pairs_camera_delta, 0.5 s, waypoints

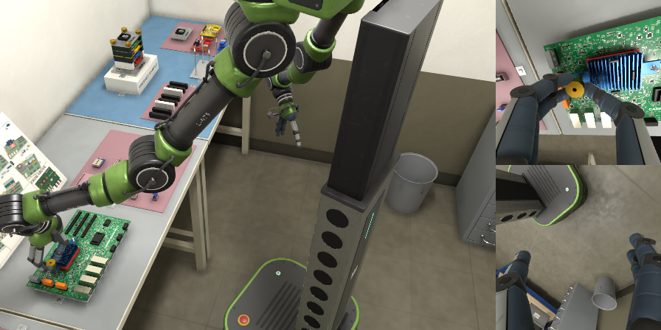R 165 -108 1839, 9 89 45, -43 -37 82, 126, tips 0 -75 146, 12 74 147, -12 74 147. L -528 260 1234, -11 80 58, 52 -45 72, 13, tips 0 14 144, 12 -15 146, -12 -17 146. Base. Camera 2000, 2 -72 -70

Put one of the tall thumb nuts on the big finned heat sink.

R: position x=-1 y=+0 z=+0 index index_x=+0 index_y=+0 index_z=+0 middle middle_x=+0 middle_y=+0 middle_z=+0 | L: position x=+2 y=+4 z=-3 rotation rx=-1.8 ry=+51.1 rz=+49.4 grip=-13 thumb thumb_x=+0 thumb_y=-22 thumb_z=-11 index index_x=+0 index_y=+20 index_z=-9 middle middle_x=+0 middle_y=+21 middle_z=-10 | base forward=+0 left=+0 turn_left=+0.0
